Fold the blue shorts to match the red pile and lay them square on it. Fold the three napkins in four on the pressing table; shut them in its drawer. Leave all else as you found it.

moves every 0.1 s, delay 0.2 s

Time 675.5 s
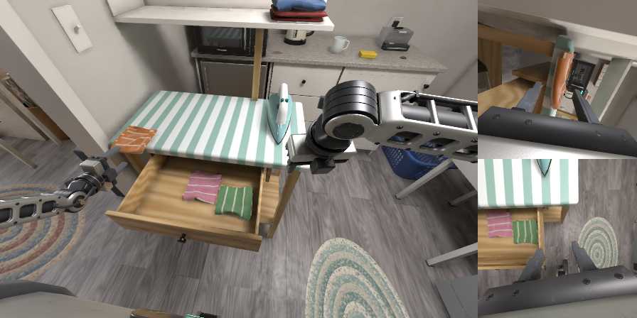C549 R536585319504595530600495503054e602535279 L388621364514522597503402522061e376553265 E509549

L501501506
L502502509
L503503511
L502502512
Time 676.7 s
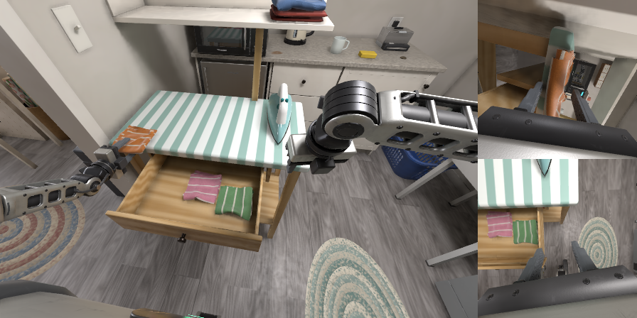C549 R536585319504595530600495503054e602535279 L390621378514521597503402521057e382559273 E509549

L500487499500500500484
L500492498
hold
hold
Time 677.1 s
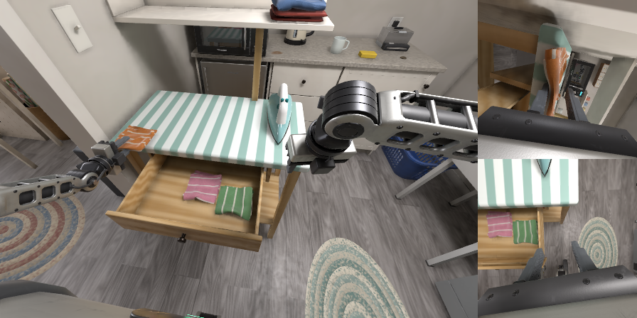C549 R536585319504595530600495503054e602535279 L390617378514521597503402521033e380557272 E509549

L499500500
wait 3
L500503499500500500488
L500506499499501500477
L500506499
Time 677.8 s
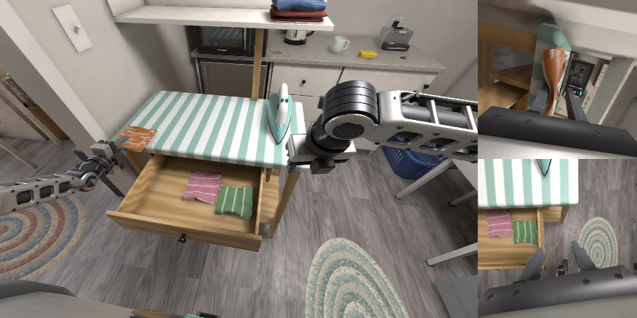C549 R536585319504595530600495503054e602535279 L390616378514521597503402521033e380556271 E509549

L500505499500500500495
L500505498500500500495
L500505499
hold
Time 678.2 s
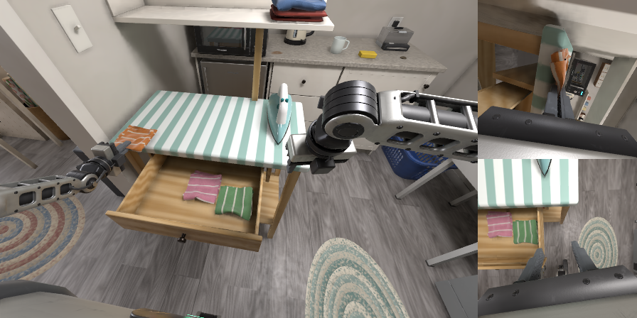C549 R536585319504595530600495503054e602535279 L390619377514522596503402522003e381557272 E509549

L500501500
hold
hold
L500496499
L500491499498500501500
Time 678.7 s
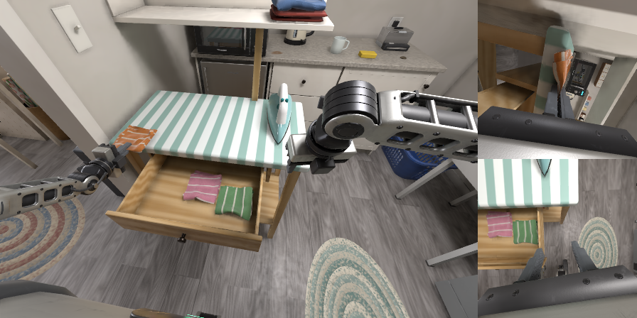C549 R536585319504595530600495503054e602535279 L390620377515522596503402522003e381558272 E509549

L500486499497499501500
L500482499497499501500
L500478498496500501500
L501476498495500501500
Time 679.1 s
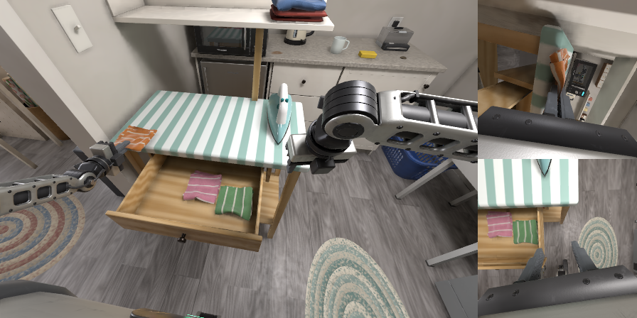C549 R536585319504595530600495503054e602535279 L390616377514524596504403524003e379555270 E509549

L502474499495500501500
L503473499494500500500
L503474499494500500500
L505477498495501501500
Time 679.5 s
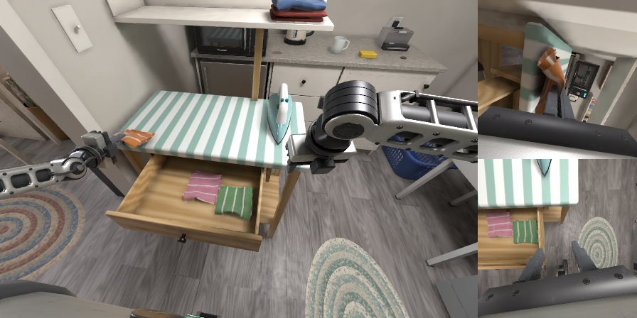C549 R536585319504595530600495503054e602535279 L390606376513531594505405531003e374546267 E509549

L506482497495501501500
L508486496496500501500
L512490493497500500500
L515493489497501500500
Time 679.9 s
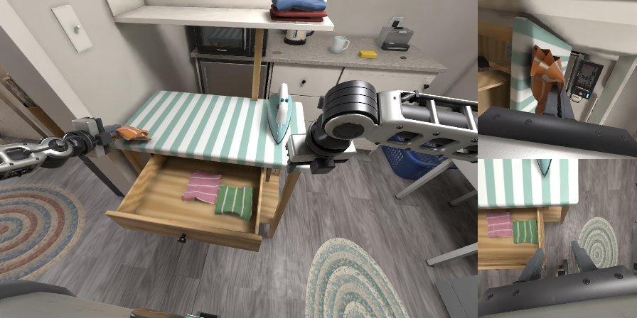C549 R536585319504595530600495503054e602535279 L392596375513539591506408539003e372538264 E509549

L518494485497501501500
L521495483497500501500
L522497483498500500500
L522498484498500500500
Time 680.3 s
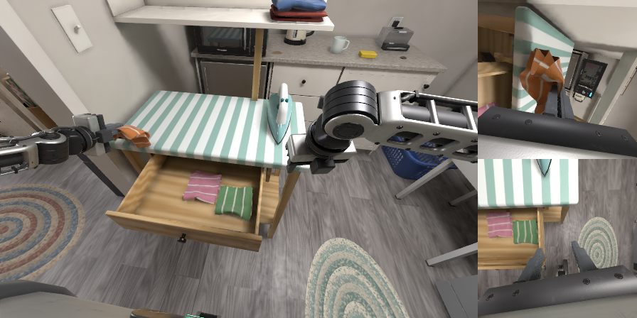C549 R536585319504595530600495503054e602535279 L399592370513544589507410543003e370533262 E509549

L522501486
L523503487500501500500
L524507487
L523510488
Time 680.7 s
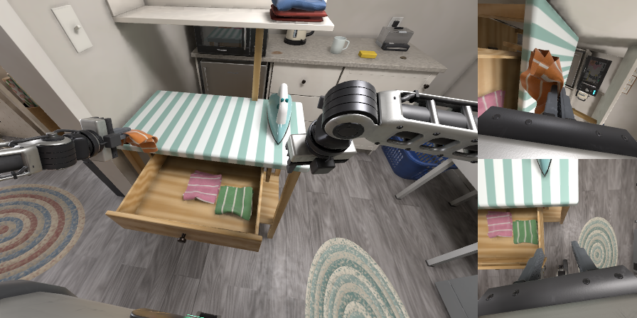C549 R536585319504595530600495503054e602535279 L409591363513546588507411546003e370531260 E509549

L522513489501500500500
L521514490
L516516493501501499500
L511516496
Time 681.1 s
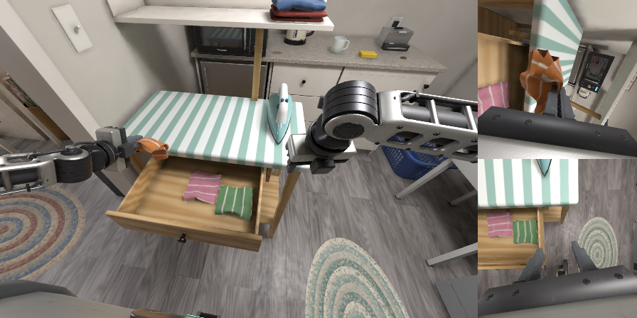C549 R536585319504595530600495503054e602535279 L419596357514545588508411545003e370534262 E509549

L506517498501500500500
L503519499e505508510
L502522501501500500500
L501522503502500500500
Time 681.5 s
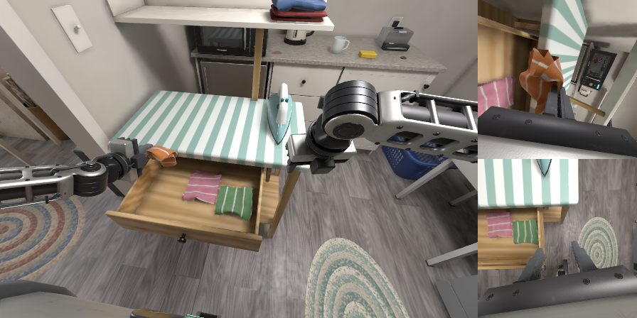C549 R536585319504595530600495503054e602535279 L424603355514544589507410543003e372539265 E509549

L501524502
L500523502501500500500
L500519503
L500513502501500499500
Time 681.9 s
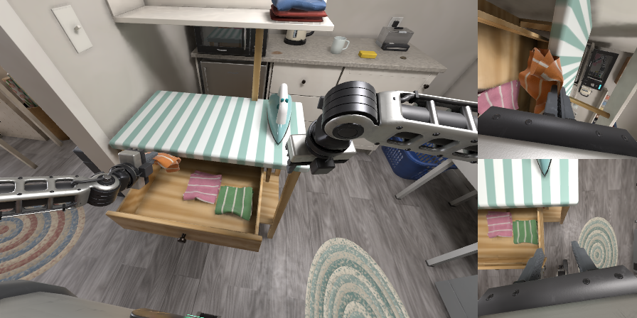C549 R536585319504595530600495503054e602535279 L425613356514542590508409541003e375544270 E509549

L500506501
hold
L500500500
hold
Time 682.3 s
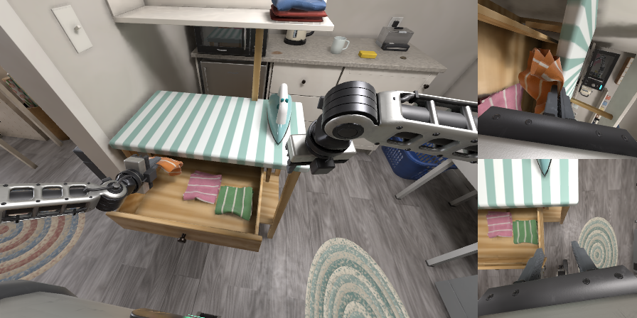C549 R536585319504595530600495503054e602535279 L425619357515541590507409540003e377548271 E509549

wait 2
L500503501
L500507502
L500511503
L500513504501500500500
